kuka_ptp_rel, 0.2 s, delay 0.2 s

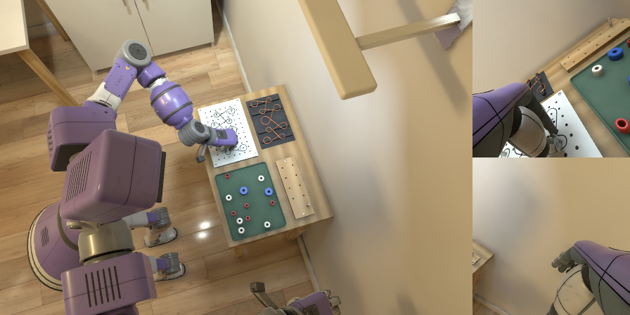R joints 21 117 20 111 102 -61 32, 473 -339 402, 0 0 -100, 100 0 0, 96, tips 15 -12 123, 21 106 124, 4 106 125, -13 107 122. L joints 85 64 -96 127 17 -64 86, 434 203 38, 3 0 -100, -100 -1 -3, 1, tips 15 -34 124, 16 -56 126, 6 -44 63, -10 -42 56. Torso joints 433. Base. Camera 333 -258 1298, 9 32 -94, 96 -27 0

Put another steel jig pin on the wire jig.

L: PTP_REL {A1 1.83, A2 0.46, A3 1.36, A4 1.92, A5 3.10, A6 -1.92, A7 -1.52}
L: GRIP(11.2)
L: SET_thumb({thumb_x -0.1, thumb_y 3.5, thumb_z 0.0})
L: SET_index({index_x -1.1, index_y -6.4, index_z -1.0})
L: SET_middle({middle_x 0.0, middle_y 1.0, middle_z 4.1})
L: SET_ring({ring_x 0.0, ring_y 1.0, ring_z 5.1})
